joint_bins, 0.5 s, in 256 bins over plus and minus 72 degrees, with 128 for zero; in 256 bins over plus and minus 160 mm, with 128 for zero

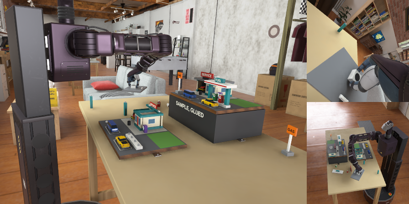R joints 92 16 -104 88 125 -50 -81, 449 102 957, 20 16 -97, -65 76 -1, 15, tips 13 19 105, 12 56 105, 6 36 54, -8 33 49, -18 33 44. Torso joints 679. Base. Camera -261 -965 1187, 61 75 -25, 78 -62 3

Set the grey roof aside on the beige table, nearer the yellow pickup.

164 138 89 166 92 177 216 1 128 128 128 128 128 128 128 129 128 128 129 127 128 130 126 129 128 128 128
